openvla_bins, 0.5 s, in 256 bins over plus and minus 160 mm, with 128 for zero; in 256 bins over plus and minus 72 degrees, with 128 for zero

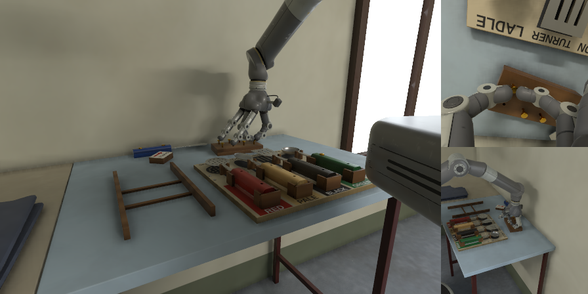R 120 -26 892, -5 98 21, -81 9 -58, 4, tips 0 -15 159, 30 119 162, 0 12 161, -30 124 157. Camera 248, -2 -97 -26

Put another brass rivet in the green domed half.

128 117 124 128 128 128 0 128 129 127 128 120 135 128 125 127 128 120 134
